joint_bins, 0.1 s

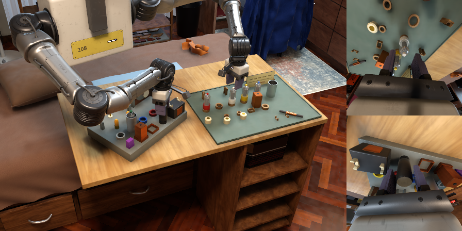R joints 72 -5 -97 103 71 -89 69, 307 148 895, 1 0 -100, 66 -75 0, 43. L joints 63 93 -87 119 79 -68 -59, 328 494 901, 0 0 -100, -100 -5 0, 40. Torso joints 346. Base. Camera 1344 -492 1829, -65 43 -62, 54 84 1

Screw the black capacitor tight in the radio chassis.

131 127 125 127 131 131 89 116 128 128 128 128 128 128 128 109 128 128 128 128
